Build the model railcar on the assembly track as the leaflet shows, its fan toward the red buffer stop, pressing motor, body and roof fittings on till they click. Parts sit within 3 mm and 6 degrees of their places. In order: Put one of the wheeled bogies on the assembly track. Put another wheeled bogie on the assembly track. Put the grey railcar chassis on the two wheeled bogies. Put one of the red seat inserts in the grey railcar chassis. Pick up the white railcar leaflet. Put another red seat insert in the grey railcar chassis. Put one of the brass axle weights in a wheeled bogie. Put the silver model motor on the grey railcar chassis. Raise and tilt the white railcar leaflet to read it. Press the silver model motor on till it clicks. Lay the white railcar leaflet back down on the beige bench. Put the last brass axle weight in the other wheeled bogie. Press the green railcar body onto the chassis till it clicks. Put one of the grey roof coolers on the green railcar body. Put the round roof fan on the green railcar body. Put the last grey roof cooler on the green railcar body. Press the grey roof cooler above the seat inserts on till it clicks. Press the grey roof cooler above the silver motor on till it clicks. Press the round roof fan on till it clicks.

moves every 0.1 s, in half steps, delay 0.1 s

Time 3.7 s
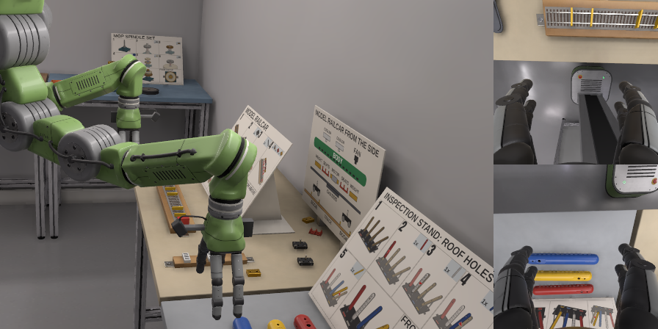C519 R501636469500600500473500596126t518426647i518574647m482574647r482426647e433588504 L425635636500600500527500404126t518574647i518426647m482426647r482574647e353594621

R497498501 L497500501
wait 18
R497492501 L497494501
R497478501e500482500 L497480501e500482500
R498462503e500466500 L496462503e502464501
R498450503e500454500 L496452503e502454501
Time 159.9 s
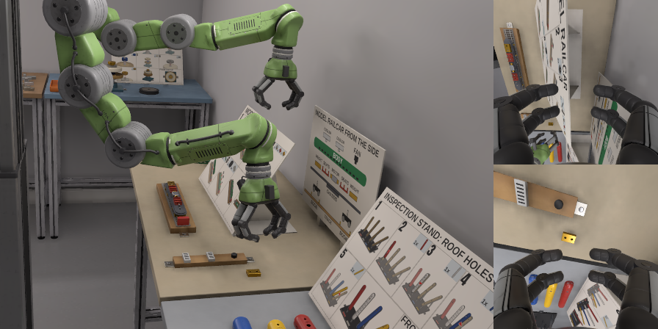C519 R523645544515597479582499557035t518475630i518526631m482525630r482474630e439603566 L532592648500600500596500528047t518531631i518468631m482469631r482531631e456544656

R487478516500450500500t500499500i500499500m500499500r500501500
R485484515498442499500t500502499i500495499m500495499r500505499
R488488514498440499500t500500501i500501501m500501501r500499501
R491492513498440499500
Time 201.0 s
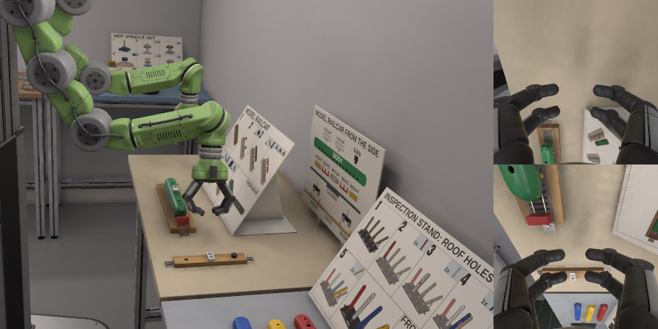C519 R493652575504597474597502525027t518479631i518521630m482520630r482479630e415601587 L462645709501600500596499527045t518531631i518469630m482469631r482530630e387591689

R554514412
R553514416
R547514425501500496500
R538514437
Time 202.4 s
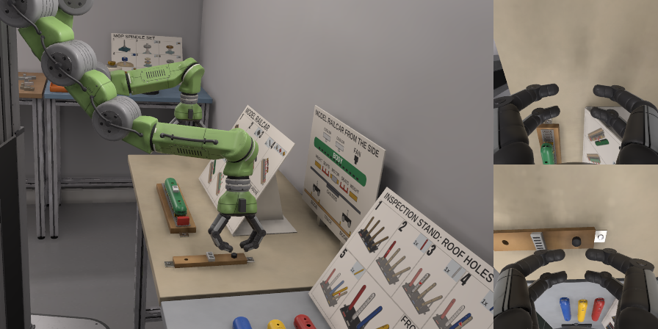C519 R510659549507596475597500526027t518479631i518521630m482520630r482479630e429591577 L462645708501600500596499527045t518531631i518469630m482469631r482530630e387591689

hold
hold
hold
R500506502
R501516504502498500500
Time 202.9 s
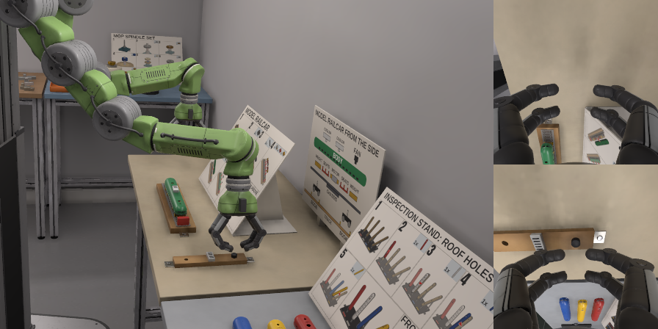C519 R510660550507596474597500526027t518479631i518521630m482520630r482479630e430590578 L462645709501600500596499527045t518531631i518469630m482469631r482530630e387591689

R501522504
R500522502
R496520501
R496514499
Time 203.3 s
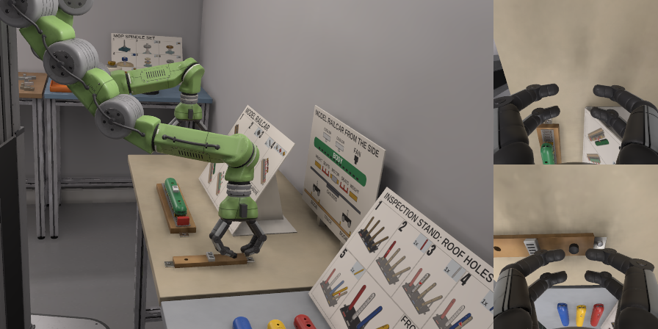C519 R510665550506597475596501527027t518479631i518521630m482520630r482479630e431589578 L462645709501600500596499527045t518531631i518469630m482469631r482530630e387591689

R498506500
hold
hold
hold
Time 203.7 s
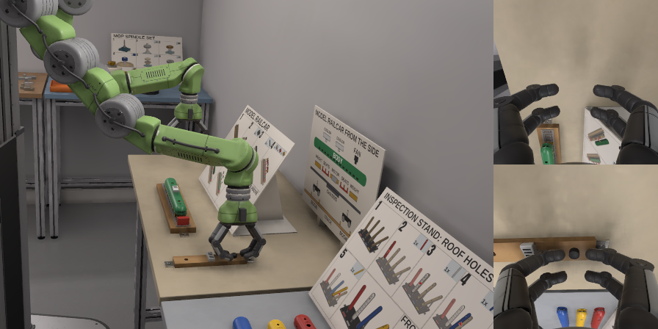C519 R510666550507597475596500527026t518479630i518521630m482520630r482479630e431589577 L462645709501600500596499527045t518531631i518469630m482469631r482530630e387591689

Rt500506500i500495500m500495500r500505500
Ri500490500r500510500
Ri500496500m500495500r500505500
Rt500502500i500496500m500495500r500505500
Rt500502501i500497501m500495500r500503500
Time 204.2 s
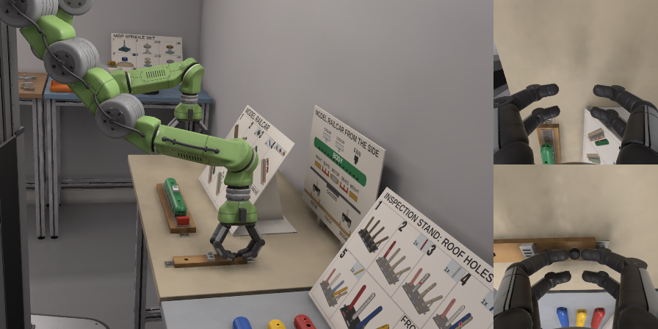C519 R510666550507597476596500527014t518485630i518514630m482515630r482486631e431589577 L462645709501600500596499527045t518531631i518469630m482469631r482530630e387591689

Rt500502501
Rt500499500i500500501m500499500r500501500
R498500500t500501498i500496497m500496497r500504497
Rt500505497i500491495m500492495r500509495
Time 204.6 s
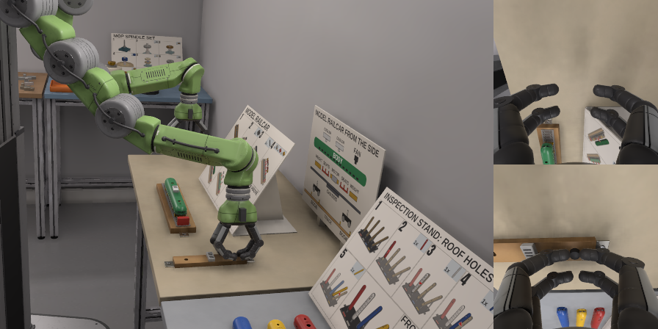C519 R510666550507597476596500527012t518485630i518513630m482511630r482489630e431589577 L462645709501600500596499527045t518531631i518469630m482469631r482530630e387591689

Rt500507496i500489494m500490494r500511494
R498490500t500504498i500494497m500496498r500504498
R496478501t500503500i500495499m500499501r500501501
R487468513t500503499i500495498
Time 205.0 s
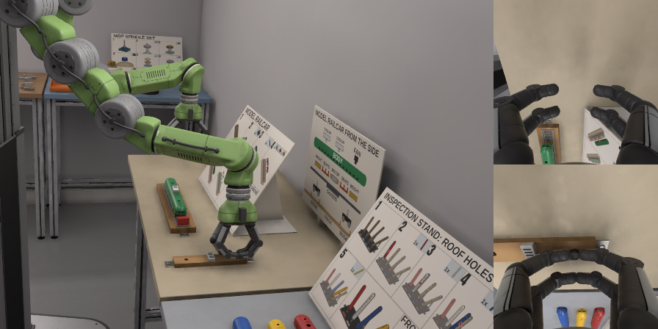C519 R510664550507597475596500527010t518486630i518512630m482507628r482494628e431590578 L462645708501600500596499527045t518531631i518469630m482469631r482530630e387591689

R471466534
R454468553
R445470567t500505498i500493497m500497499r500503499
R439472576
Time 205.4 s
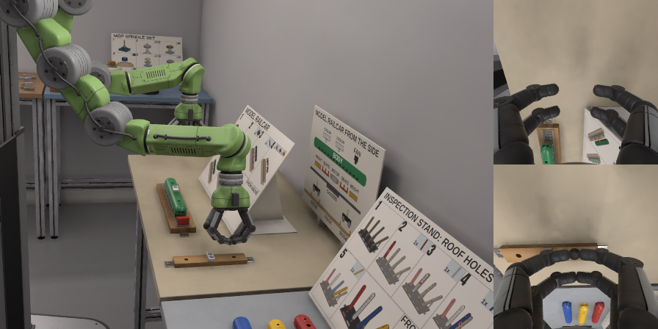C519 R503658560507597475596499527010t518486630i518512630m482507629r482494629e421598582 L462645708501600500596499527045t518531631i518469630m482469631r482530630e387590689

R436474579
R436474577
R436476577t500504499m500498499r500502499
R436476579t500503499i500495498m500499500r500501500
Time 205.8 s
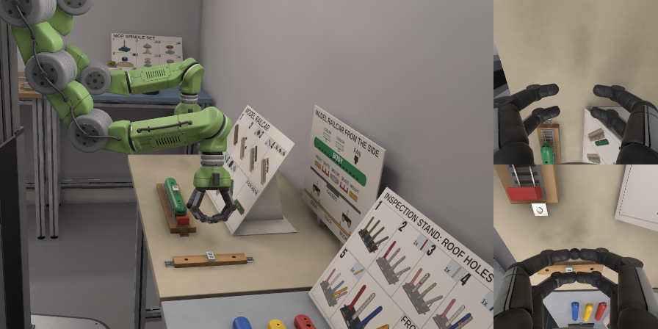C519 R490652576508597475596499527009t518487630i518512631m482507629r482494629e409604588 L462645709501600500596499527045t518531631i518469630m482469631r482530630e387590689

R436476579m500500501r500500501
R436478577t500502499i500496498r500499500
R437480575m500501500r500499500
R441484572i500497499
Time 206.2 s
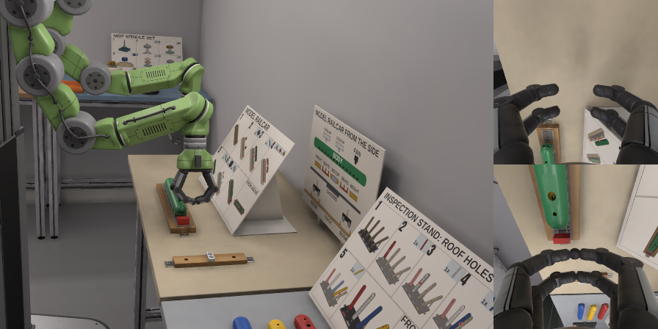C519 R477647593508597475596499527010t518486631i518512631m482507630r482493630e399607592 L462645709501600500596499527045t518531631i518469630m482469631r482530630e387590689

R450490562t500502499m500501500
R463500543
R480512522
R492516508r500499500
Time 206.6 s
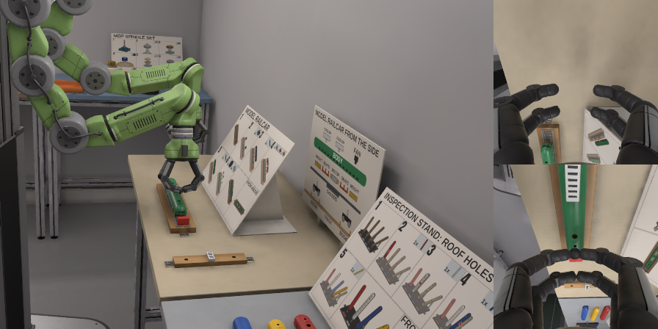C519 R469647602507597475596500527010t518486631i518512631m482508630r482492630e395608594 L462645709501600500596499527045t518531631i518469630m482469631r482530630e387591689

Rt500501499
R498502500t500501500
hold
Rt500503499i500496498m500499500r500501500
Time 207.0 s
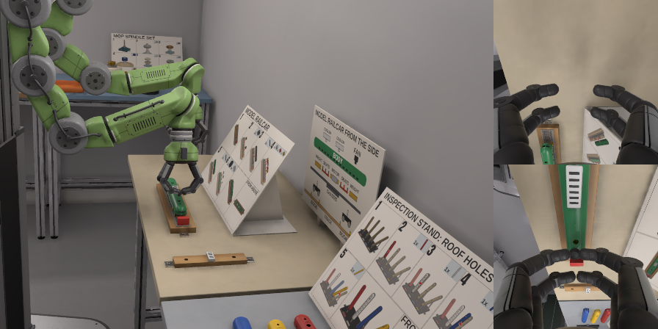C519 R469649602507597475596500527010t518486631i518512631m482508630r482492630e394608594 L462645709501600500596499527045t518531631i518469630m482469631r482530630e387591689

hold
hold
Rt500502499
Ri500497498m500501500
R497500497
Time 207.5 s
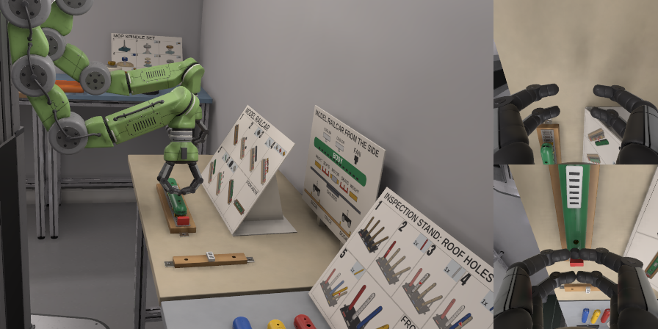C519 R469649602507597475596500527010t518486631i518512631m482508630r482492630e394608594 L462645709501600500596499527045t518531631i518469630m482469631r482530630e387591689

hold
Ri500497499r500499500
hold
hold
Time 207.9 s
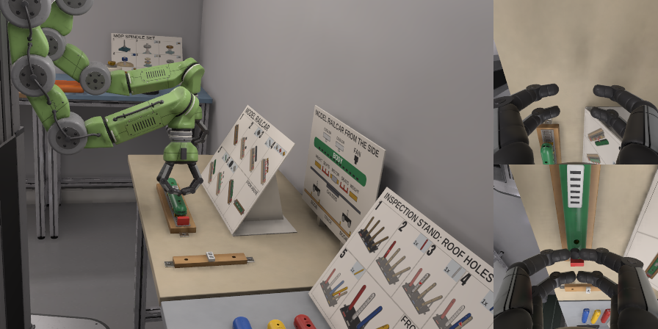C519 R469649602507597475596500527010t518486631i518512631m482509630r482492630e394608594 L462645709501600500596499527045t518531631i518469630m482469631r482530630e387591689

R500506502498500500500
R501514504498502501500
R501516502
R500514500
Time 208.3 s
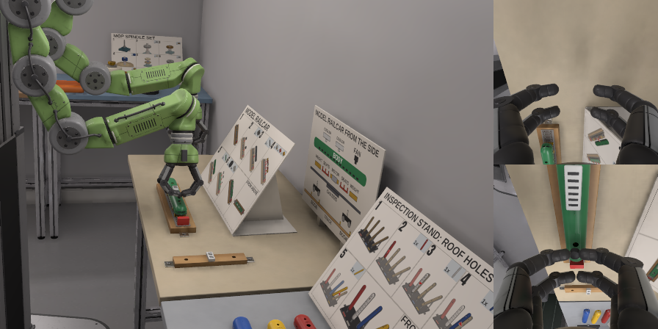C519 R469651603506596474597501526010t518486631i518512631m482509630r482492630e395608594 L462645709501600500596499527045t518531631i518469630m482469631r482530630e387591689

R498512500r500501500
R498508500500500500500
R498506500
R498508500
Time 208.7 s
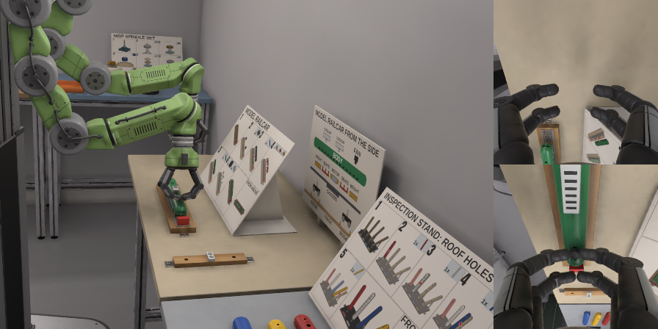C519 R469653603505596474597502526010t518486631i518512631m482509630r482492630e395608594 L462645709501600500596499527045t518531631i518469630m482469631r482530630e387590689

hold
hold
Rt500502499i500496498m500499500
hold
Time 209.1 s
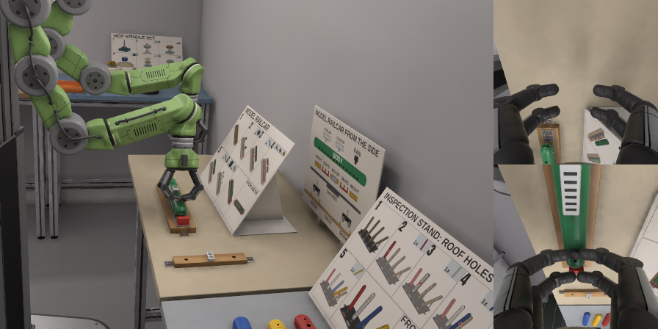C519 R469654603505596474597501526010t518486631i518512631m482508630r482492630e395609594 L462645709501600500596499527045t518531631i518469630m482469631r482530630e387591689

hold
Rt500501500i500498500
Rt500500501i500500501m500501500
Rt500499500i500501500m500502500r500499500
Rt500498500i500502500m500503500r500498500
Rt500497500i500503500m500503500r500497500
Rt500497500i500503500m500503500r500496500
Rt500493499i500508499m500510500r500489500
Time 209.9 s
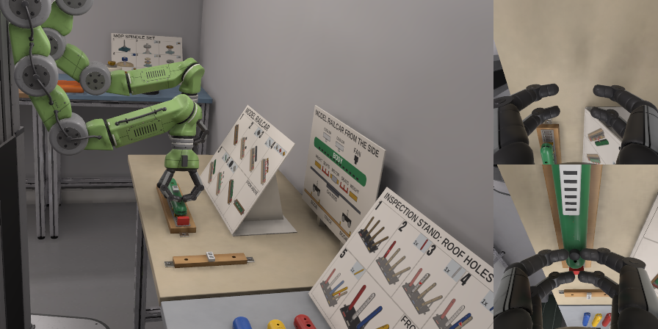C519 R469654603505596474597502526017t518483631i518515631m482511630r482490630e395609594 L462645709501600500596499527045t518531631i518469630m482469631r482530630e387591689

Rt500495499m500510500r500489500
Rt500498500i500505500m500508501
Rr500496501
hold
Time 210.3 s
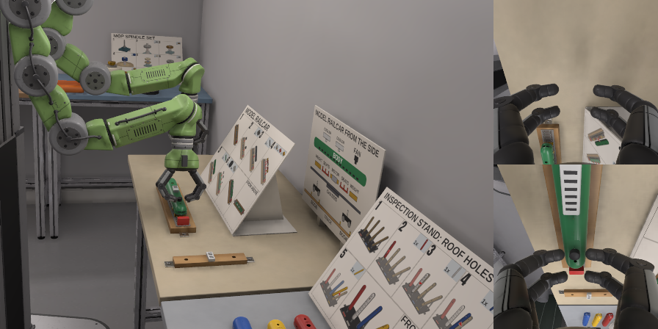C519 R469654603505596474597502526027t518478631i518522631m482521631r482479631e394609594 L462645709501600500596499527045t518531631i518469630m482469631r482530630e387591689

hold
R499492496
R500476492
R508470477
R520478451
